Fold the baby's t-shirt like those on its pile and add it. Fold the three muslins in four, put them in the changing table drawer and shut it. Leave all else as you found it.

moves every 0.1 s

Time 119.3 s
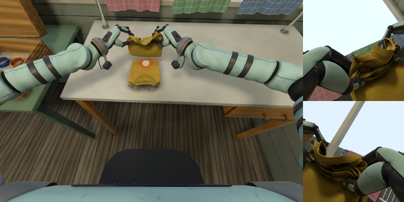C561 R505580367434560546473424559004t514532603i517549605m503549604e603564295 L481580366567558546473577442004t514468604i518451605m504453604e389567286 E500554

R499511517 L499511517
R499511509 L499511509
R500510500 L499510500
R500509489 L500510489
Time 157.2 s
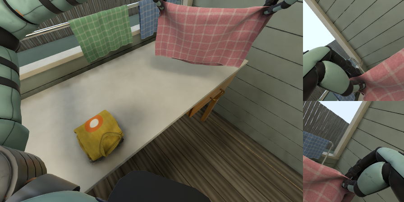C552 R575528347478582553520450584000t514530604i517543605m503541607e625527248 L509529368537585538468550419000t513472605i519462604m503464605e415525318 E517546

R497502499500502500500 L498502503500501500500
R494507499500503500500 L497507507500503501500
R491512499500505500500 L495512512500505501500
R488516499499506500500 L494515516500506501500
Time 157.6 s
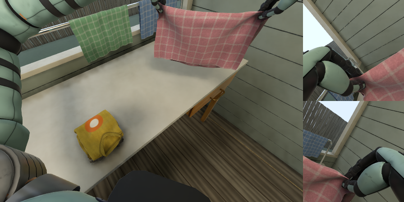C552 R574531347479582554523450584000t514530604i517543605m503541607e624528250 L508531370538585537465550420000t513472605i519462604m503464605e414527318 E517546

R486518500499507500500 L494518518500507501500
R486520500499508501500 L494519519501507501500
R485520500499508501500 L494520520501507502500t501483494
R485520500499508500500 L494520520500507502500
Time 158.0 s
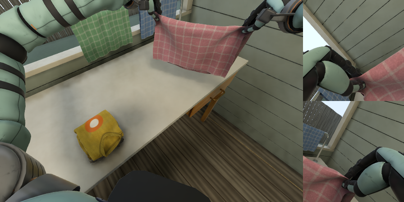C552 R567541348485582555534452581000t514530604i517543605m503541607e621531256 L506541380539586532455549425000t513472605i519462604m503464605e412533318 E517546

R485521500499508500500 L495520519500508501500
R484521500499508500500 L496520519500508501500
R483521500499508501500 L496520519500508502500
R483521501499509501500 L496521519501508502500
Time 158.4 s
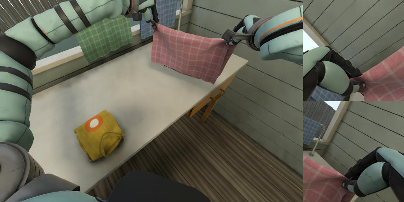C552 R561550348491583555543453577000t514530604i517543605m503541607e616535264 L504550388541587527446547430000t513472605i519462604m503464605e414539320 E517546

R484521501499509500500 L497521519501507502500
R483521501499508500500e480507521 L497521519500507502500
R482521501499508500500 L497520518500508502500
R482521502499509500500 L497521518501508502500
